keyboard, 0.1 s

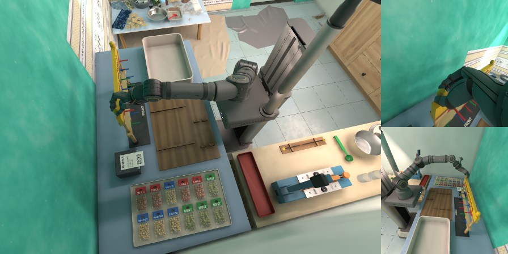R -279 649 385, -48 79 -38, -68 -6 73, 14, tips 12 23 104, 17 50 105, 3 51 105. Base. Camera 1001, 3 90 44, 100 -3 0

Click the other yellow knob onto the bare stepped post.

> d1 x14
